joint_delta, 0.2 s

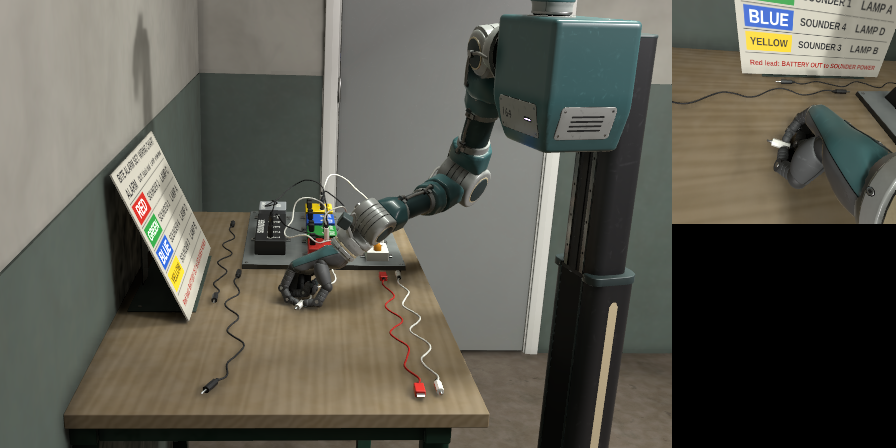R joints -7 31 -30 110 -12 -55 94, 452 -136 -16, 29 38 -88, 80 -61 0, 1, tips 18 35 106, 19 57 107, 7 44 69, -10 40 61, -21 40 55. Torso joints 810. Base. Camera 774 1262 591, -26 -92 -29, -97 26 3

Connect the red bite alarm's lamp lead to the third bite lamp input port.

R500502501507504494498499t500503499i500497499m500500497r500500498l500501498 B500500500
